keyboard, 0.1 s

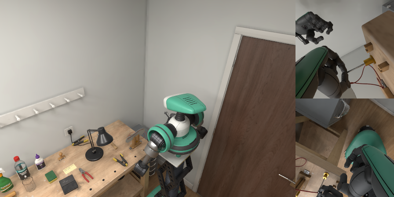R 176 1314 1480, -77 37 -52, 26 93 26, 6, tips 18 32 106, 18 62 108, 6 44 74, -10 40 66, -22 40 59. L 57 1331 1399, -70 19 69, -70 0 -71, 0, tips 17 -39 106, 19 -52 108, 7 -45 63, -10 -43 56, -22 -42 51. Base. Camera 1406, 2 52 85, 100 -3 0

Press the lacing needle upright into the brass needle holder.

R> x1 L> f1
